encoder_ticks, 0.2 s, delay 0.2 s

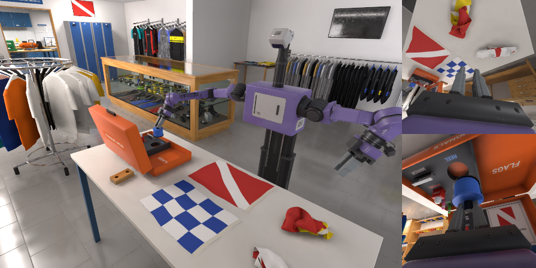R joints 138 108 44 98 -86 -68 23, 483 -604 187, 55 -8 -83, 15 99 0, 21. L joints 155 85 40 86 -30 -107 -17, 490 488 357, 28 -38 -88, 80 60 0, 20. Torso joints 825. Base. Camera 1297 604 776, -65 -64 -41, -71 71 2
3613,3280,2554,3159,1065,1269,2305,21,3817,3015,2500,3027,1707,834,1853,20,825,0,0,2048

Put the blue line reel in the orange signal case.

3628,3257,2453,3080,1047,1398,2247,13,3817,3015,2500,3026,1707,833,1853,20,825,0,0,2048
